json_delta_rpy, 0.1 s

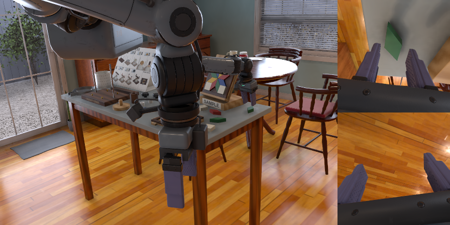R 356 -448 280, 0 0 -100, 0 100 0, 94. L 416 728 53, 13 18 -97, -80 60 0, 44. Base. Camera 496 -952 607, -28 90 -34, 96 28 -7

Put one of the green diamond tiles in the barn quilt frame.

{"left": {"position": {"x": 0.5, "y": 0.4, "z": -4.0}}}
